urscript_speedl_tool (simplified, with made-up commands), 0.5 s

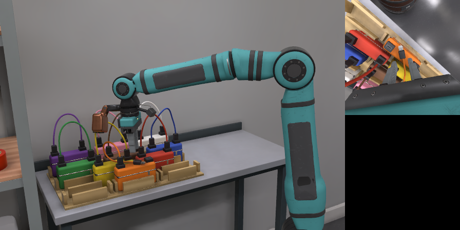R -152 488 1323, 5 100 -1, -17 0 -99, 30. Base. Camera 645, -1 27 96, 100 3 0

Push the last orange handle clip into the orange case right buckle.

speedl(in_tool([0.004, 0.002, 0.023, 0.01, 0.06, -0.04]), a=5)
rq_move(193)
set_base([0.000, 0.000, 0.000])
